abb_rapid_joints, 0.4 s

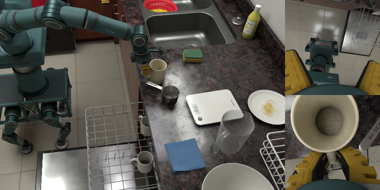R joints 27 47 14 59 -30 60 -8, 677 -443 462, 17 -1 -99, -3 -100 0, 13. L joints -38 39 -6 78 -14 75 39, 530 -82 624, 0 0 -100, 0 -100 0, 87. Torso joints 103. Camera 469 -1410 1413, 13 64 -75, 99 -17 3
T_ROB_R: MoveAbsJ [27.3,47.4,13.7,59.4,-29.8,60.4,-7.6], vmax, fine, tool0;
T_ROB_R: g_MoveTo 13.4;
T_ROB_L: MoveAbsJ [-38.5,39.0,-5.5,78.3,-13.6,74.6,38.8], vmax, fine, tool0;
T_ROB_L: g_MoveTo 87.0;
Set_torso [103.0];

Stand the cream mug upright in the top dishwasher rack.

T_ROB_R: MoveAbsJ [27.2,47.4,13.7,59.3,-29.8,60.6,-7.5], vmax, fine, tool0;
T_ROB_R: g_MoveTo 4.6;
